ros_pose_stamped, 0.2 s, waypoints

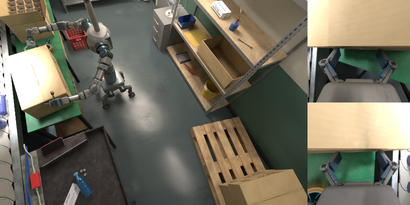R 679 -344 901, 39 57 -72, 88 0 48, 96. L 675 342 901, 39 -57 -72, -88 0 -48, 96. Base. Camera 296 1312 2307, -30 -33 -89, -85 52 10
right_pose: {position: {x: 0.6792, y: -0.3443, z: 0.9006}, orientation: {x: -0.603, y: -0.704, z: -0.373, w: 0.041}}
right_gripper: {position: 0.0960}
left_pose: {position: {x: 0.6753, y: 0.3419, z: 0.9008}, orientation: {x: 0.603, y: -0.706, z: 0.370, w: 0.039}}
left_gripper: {position: 0.0960}
base: {forward: 0.0000, left: 0.0000, turn_left: 0.000}

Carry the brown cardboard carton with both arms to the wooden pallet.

right_pose: {position: {x: 0.6790, y: -0.3261, z: 0.8979}, orientation: {x: -0.598, y: -0.708, z: -0.373, w: 0.046}}
right_gripper: {position: 0.0900}
left_pose: {position: {x: 0.6746, y: 0.3243, z: 0.8971}, orientation: {x: 0.597, y: -0.711, z: 0.369, w: 0.044}}
left_gripper: {position: 0.0900}
base: {forward: -0.0003, left: 0.0000, turn_left: 0.000}
